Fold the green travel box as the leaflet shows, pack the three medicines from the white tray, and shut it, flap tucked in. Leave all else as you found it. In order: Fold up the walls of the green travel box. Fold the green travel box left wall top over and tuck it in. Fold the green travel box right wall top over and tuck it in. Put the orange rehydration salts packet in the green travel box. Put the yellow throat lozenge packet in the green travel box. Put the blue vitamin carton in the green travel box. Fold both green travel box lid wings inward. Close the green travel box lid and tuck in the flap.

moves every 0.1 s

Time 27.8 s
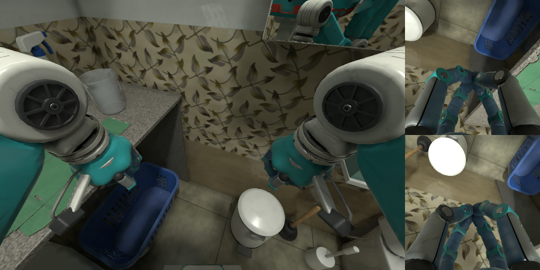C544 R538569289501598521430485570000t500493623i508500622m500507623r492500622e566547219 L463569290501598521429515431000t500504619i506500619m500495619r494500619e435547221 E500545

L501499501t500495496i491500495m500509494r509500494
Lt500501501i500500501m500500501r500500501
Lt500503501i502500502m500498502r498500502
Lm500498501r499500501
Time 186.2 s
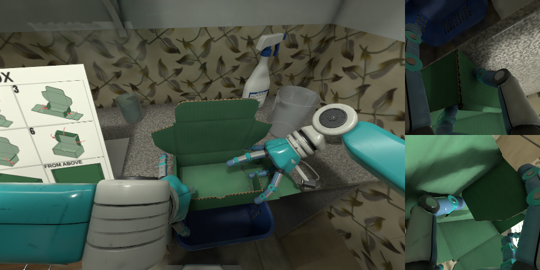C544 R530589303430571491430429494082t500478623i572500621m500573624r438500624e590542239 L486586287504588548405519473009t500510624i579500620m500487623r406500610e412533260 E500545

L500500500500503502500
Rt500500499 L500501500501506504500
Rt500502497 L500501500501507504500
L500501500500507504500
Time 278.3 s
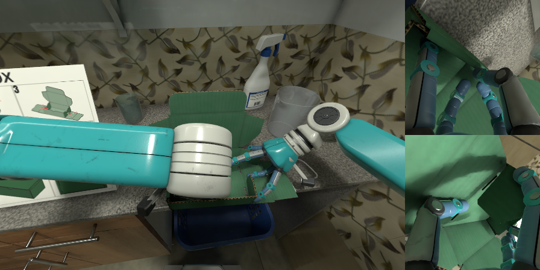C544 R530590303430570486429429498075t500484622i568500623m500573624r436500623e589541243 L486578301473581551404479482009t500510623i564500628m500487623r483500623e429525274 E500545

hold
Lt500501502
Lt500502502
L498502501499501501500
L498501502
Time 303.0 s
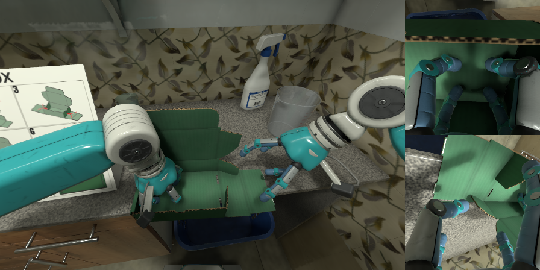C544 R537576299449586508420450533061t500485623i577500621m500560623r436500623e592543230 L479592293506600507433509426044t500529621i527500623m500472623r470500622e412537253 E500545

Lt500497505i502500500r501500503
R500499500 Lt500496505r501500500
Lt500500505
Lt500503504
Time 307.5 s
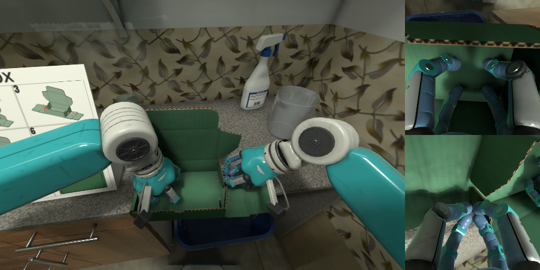C544 R517585299450584522438448558007t500490623i510500623m500510623r490500623e573547222 L478591292505600506433508426041t500526625i528500623m500472623r472500623e412537254 E500545

R478495502504504487500i504500502e476499502
R478495503507504488500i500500499m500501501
R479497503511503490500i498500499m500503501
R481499504513503492500m500505502
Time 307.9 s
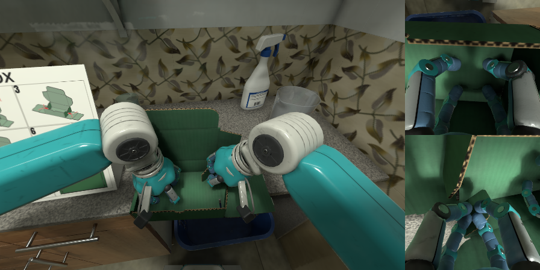C544 R508584301467588534432453556005t500490623i512500624m500508623r490500623e564547222 L478591292506600506433508426041t500526625i528500623m500472623r472500623e412537254 E500545

R489500503509502496500i498500499m500506502
Rm500506502 Lr499500500
R500500501m500505502
hold
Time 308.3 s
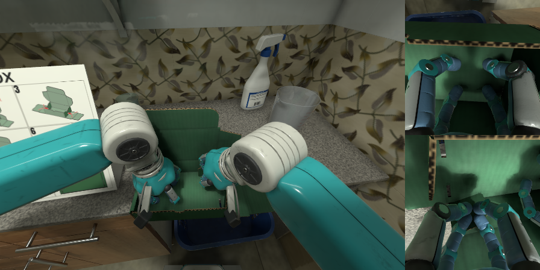C544 R505584301471586542431451554009t500490623i510500623m500512624r490500623e562547221 L478591292505600506433508426041t500526625i528500623m500472623r472500623e412537254 E500545

Rm500501501 Lr499500499
Rm500498500
Rm500495498 Lr498500499
R501492498498500499500m500493497 Lr497500500
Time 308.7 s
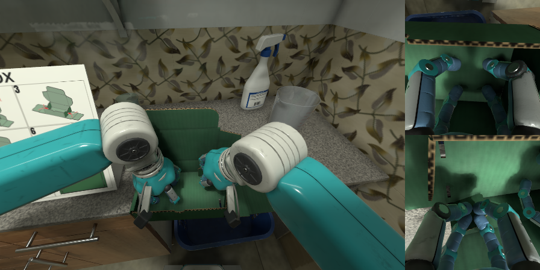C544 R505584301471586542431451554008t500490623i510500623m500511624r490500623e562547221 L478591292505600506433508426041t500526625i528500623m500472623r473500622e412537254 E500545

R504480493496501498500m500493497 Lr496500501
R508474489493501498500 Lr495500502
R513477486490500498500m500499500
R521484485488500499500m500503501
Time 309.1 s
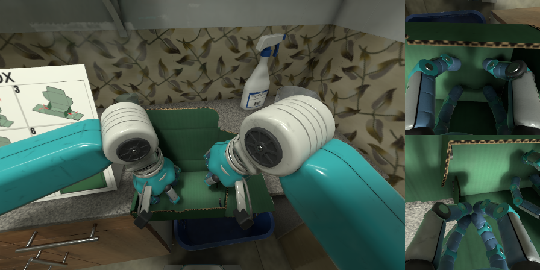C544 R509575296474591533430458559003t500490623i510500623m500506622r490500623e561547221 L478591292505600506433508426041t500526625i528500623m500472623r470500624e412537254 E500545

R531492482484500500500
R533499482483500501500m500503501
R529504485485499502500
R520511490489499502500 Lr503500499
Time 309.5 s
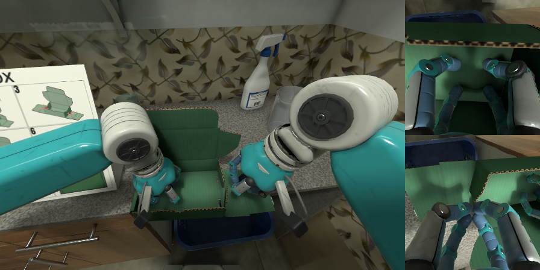C544 R522574288472595511431472566006t500490623i510500623m500509623r490500623e565547220 L478591292505600506433508426041t500526625i528500623m500472623r469500624e412537254 E500545

R510520496494500502500 Lr505500498
R502524501497500502500e500501495 Lr507500497
R498523503498500502500 Lr505500498
R493517504498500502500 Lr500500501
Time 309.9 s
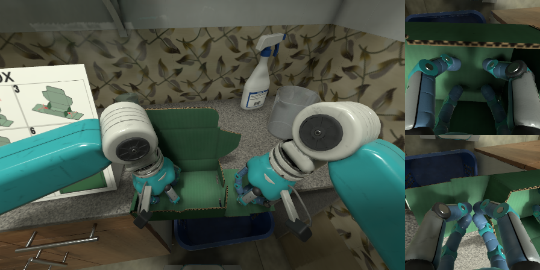C544 R524583287469595505431474568006t500490623i510500623m500509623r490500623e566547218 L478591292505600506433508426041t500526625i528500623m500472623r475500622e412537254 E500545

R487510506497500502500 Lr497500501
R482504507497500501500
R480501505497500500500 Lr498500501
R480499502497500499500
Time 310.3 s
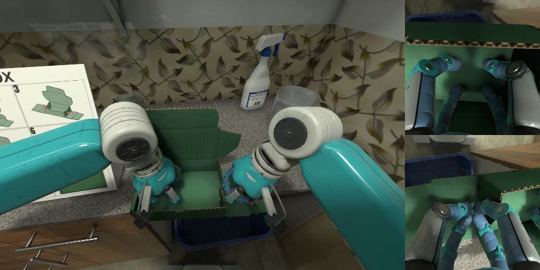C544 R517586288467594501432476569006t500490623i510500623m500509623r490500623e562547222 L478591292506600506433508426041t500526625i528500623m500472623r473500623e412537254 E500545

R479497498496500496500i500500501 Lr498500501
R478496494495500493500
R479496493495500492500i503500502e490496514
R485492496499498493500i504500502e499498513 Lr500500499
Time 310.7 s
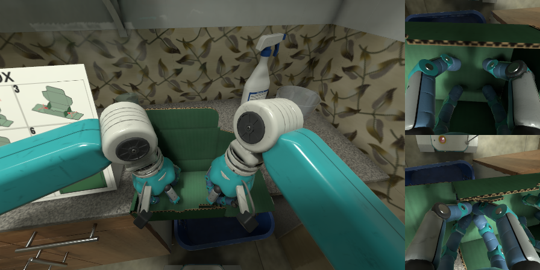C544 R507585286475597494430486570006t500490623i509500623m500510623r490500623e556545227 L478591292506600506433508426041t500526625i528500623m500472623r472500624e412537254 E500545

R496484501507495494500i505500502
R503478504512493495500
R505478504512493495500i502500500
R510482502511491495500i500500499
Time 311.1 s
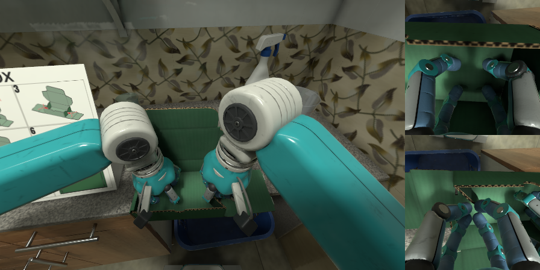C544 R507577287484598507423483562006t500490623i513500625m500510623r490500623e559546230 L478591292505600506433508426041t500526625i528500623m500472623r473500623e412537254 E500545

R516489498509489495500i498500498 Lr498500501
R522494493507487495500i497500499 Lr497500502
R525497490506486495500
R527499489505486494500 Lr501500500
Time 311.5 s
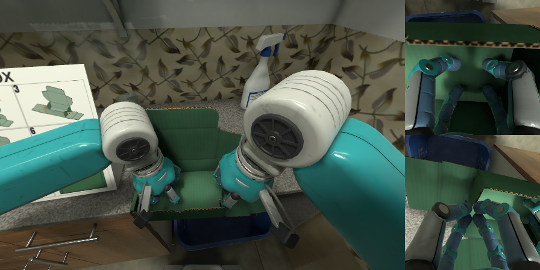C544 R517574284489598516412483543006t500490623i511500623m500510623r490500623e570547228 L478591292505600506433508426041t500526625i528500623m500472623r470500624e412537254 E500545

R527500490505485494500 Lr502500499
R527499490505485495500 Lr504500498
R527499489505486495500 Lr501500499
R527499489506486494500
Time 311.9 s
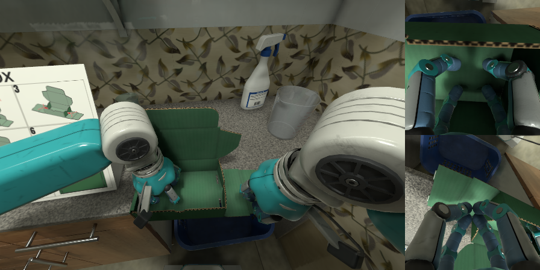C544 R529574279493597522403488522006t500490623i510500623m500510623r490500623e585546224 L478591292506600506433508426041t500526625i528500623m500472623r473500623e412537254 E500545

R527499489506485494500
R521499492504489496500 Lr498500501
R509499497501495498500 Lr497500501
Lr498500501
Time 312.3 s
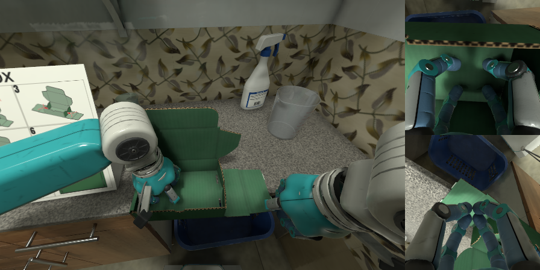C544 R537574276495596527400494505006t500490623i510500623m500510623r490500623e596543221 L478591292505600506433508426041t500526625i528500623m500472623r472500623e412537254 E500545

hold
R500500501
Lr500500499
Ri501500500m500501500 Lr501500499
Rt500491504i511500504m500510504r488500504 Lr501500498
Rt500471507i539500506m500530507r463500506
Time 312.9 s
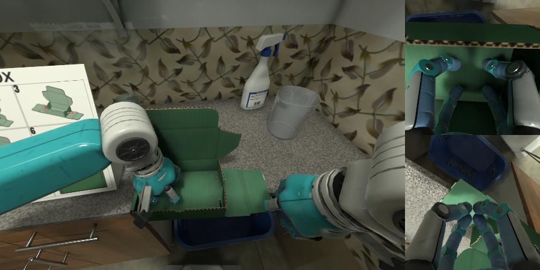C544 R537574276496596527400494505009t500489624i512500624m500511624r488500624e596543221 L478591292505600506433508426041t500526625i528500623m500472623r473500623e412537254 E500545

Rt500453504i567500497m500550503r435500498 Lr499500500
Rt500451498i573500484m500553497r427500484
Rt500462493i554500480m500540493
Rm500522494
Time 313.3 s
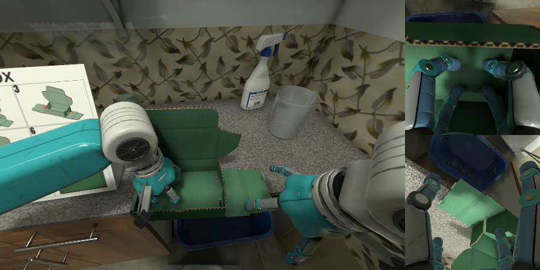C544 R537574276496596527400494505114t500436626i583500618m500563626r417500619e596543221 L478591292505600506433508426041t500526625i528500623m500472623r473500622e412537254 E500545

Ri512500491r488500491
Rt500497499i506500495r493500495
hold
R501500502501497499500t500510501m500493500
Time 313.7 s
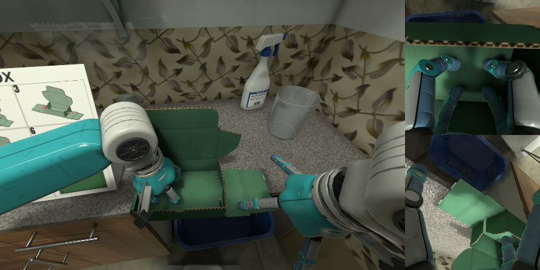C544 R537574276496596527400494505126t500427623i595500609m500572623r404500609e596543221 L478591292505600506433508426041t500526625i528500623m500472623r473500622e412537254 E500545

R504501502502491496500t500513500m500488500
R505502502503486493500t500512500
R505502502504484493500t500508499m500490499
R506502503504484493500t500506500m500490500
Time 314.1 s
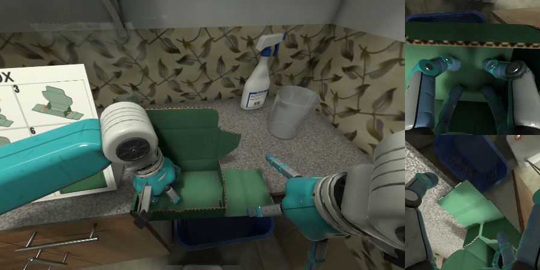C544 R539575276498595531401503487106t500441623i596500609m500560623r405500610e601541224 L478591292505600506433508426041t500526625i528500623m500472623r473500622e412537254 E500545

R506501503503484493500t500505500m500489500
R500500501500500500500t500505500m500488500 L500499501500500500500r499500501
Rt500506500m500489500 Lr498500502
Rt500507500m500488500 L501500501
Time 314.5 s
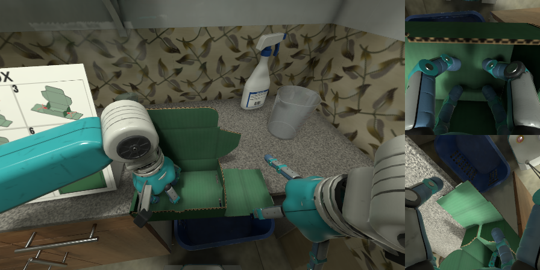C544 R539575276498595531401503485086t500447623i596500609m500547623r405500610e601541224 L478591292505600505433507426040t500526625i528500623m500472623r472500623e412537254 E500545

Rt500508500m500488500
Rt500508500m500488500 Lr501500499
Rt500508500m500489500
Rt500509500m500494500
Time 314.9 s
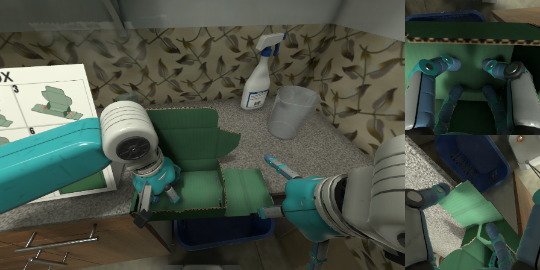C544 R539575276498595531401503485064t500457623i596500609m500534623r405500610e601541224 L478591292505600506433508426040t500525625i528500623m500472623r472500623e412537254 E500545

Rt500512500m500496500
Rt500507500m500497499
Rt500510497i498500502m500483494r501500500
Rt500504500i500500499m500499500r499500499
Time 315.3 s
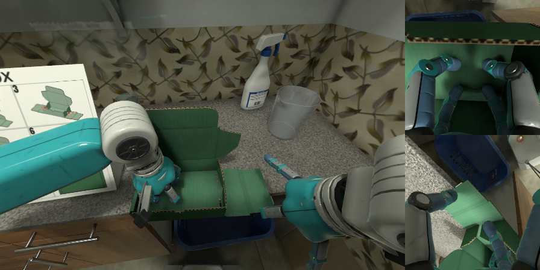C544 R539575276498595531401503485047t500467623i596500609m500527622r405500610e601541224 L478591292505600506433508426040t500525625i528500623m500472623r472500623e412537254 E500545

R500499500500499500500t500509497i498500501m500489496r499500499
R499499500500497500500t500500501i501500499m500508502e498501496
R499499501501494499500t500499501i502500498m500506502r497500497e495503490
R498499501503491499500i502500498r497500497e493504486
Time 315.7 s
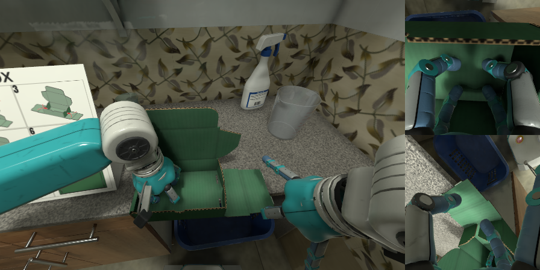C544 R538575276497595532402504481041t500472622i593500611m500526622r407500611e600542222 L478591292505600506433508426040t500525625i528500623m500472623r472500623e412537253 E500545

R498499502504487498500i503500497e491505482
R499500503504485496500i502500498r498500498e488505478
R501501503505484495500i502500498m500501500e486505475
R504501503505483493500e485504473
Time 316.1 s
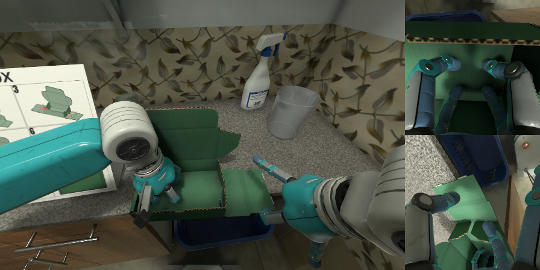C544 R538575278495593537409510460046t500470623i593500612m500529623r407500612e595544213 L478591292505600506433508426040t500525625i528500623m500472623r472500623e412537254 E500545

R507501502505482492500r498500498e484503472
R509501501505483491500i504500496e485501473
R510502500505485490500r498500498e485500475
R510502500504487490500r498500498e486499478
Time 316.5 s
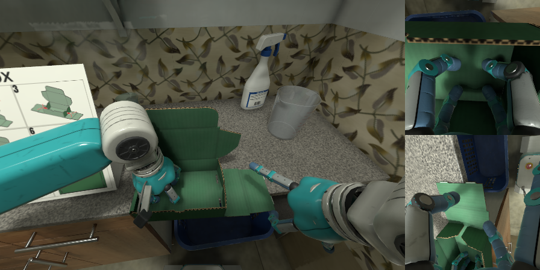C544 R542576279497591542424526440046t500470623i592500612m500530623r408500613e588545202 L478591292505600506433508426040t500525625i528500623m500472623r472500623e412537254 E500545

R510502499502489491500r498500498e488499482
R509502499501491493500e491499486
R506501499501495496500e494499491
R503500500501498498500e497500495
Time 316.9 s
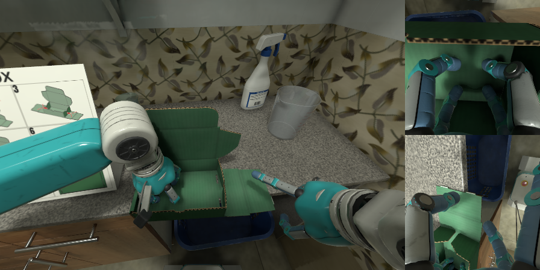C544 R545577278501590544435534432046t500470623i592500612m500530623r410500614e584544196 L478591292505600506433508426040t500525625i528500623m500472623r472500623e412537254 E500545

Re499500499
hold
hold
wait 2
R500499498
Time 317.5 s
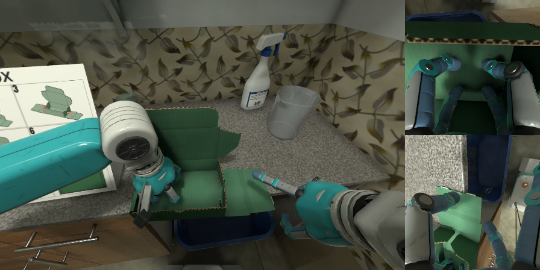C544 R546577278502590544436535431046t500470623i592500612m500530623r410500614e584544195 L478591292505600506433508426040t500525625i528500623m500472623r472500623e412537254 E500545

hold
hold
R499501500
R498513504503497499500 L500502500
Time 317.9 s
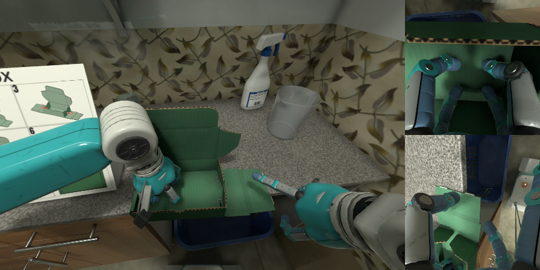C544 R545578278501589545437536431046t500470623i592500612m500530623r410500614e584544195 L478591292505600506433508426040t500525625i528500623m500472623r472500623e412537254 E500545

R497525507507494498500 L500505500
R498529507509494498500 L500507500
R498529507510495498500 L500508501
R498525508509497499500 L500508501
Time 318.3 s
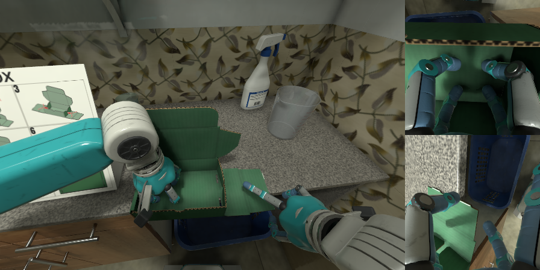C544 R544591282500582557444547432046t500470623i592500612m500530623r410500614e588543194 L478591293505600505433507426039t500524624i528500623m500472623r472500623e412537254 E500545

R499519511507498500500
R499511516505499500500 L500508501
R499503519503500500500
R499495517501499501500
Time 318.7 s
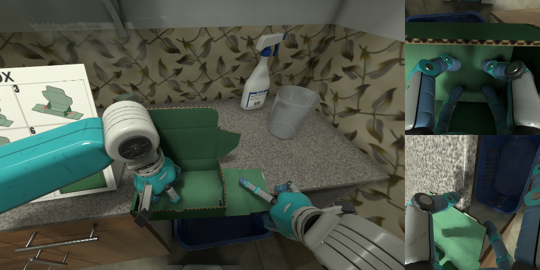C544 R544595289499578562445551434046t500470623i592500612m500530623r410500614e587544198 L478591292505600505433507426039t500524624i528500623m500472623r472500623e413537254 E500545

R500489512500498503500e505500508
R501484507497497506500e510499507
R500479505494497508500
R499478504490498509500
